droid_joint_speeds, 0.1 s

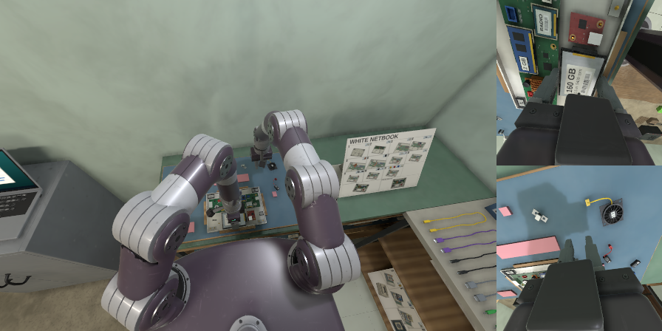R joints -4 58 15 71 0 36 4, 546 -159 81, 0 0 -100, 0 -100 0, 25. L joints -37 39 39 98 -2 4 -52, 316 1 36, 0 0 -100, -100 1 0, 74. Torso joints 825. Base. Camera 15 -12 850, 57 -9 -81, -16 -99 0

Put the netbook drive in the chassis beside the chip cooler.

[-0.14, 0.20, -0.11, -0.26, 0.00, 0.17, -0.47, 0.74, 0.05, -0.15, -0.09, 0.13, 0.21, 0.14, -0.17, 0.21, 0.000, 0.000, 0.000, 0.00]
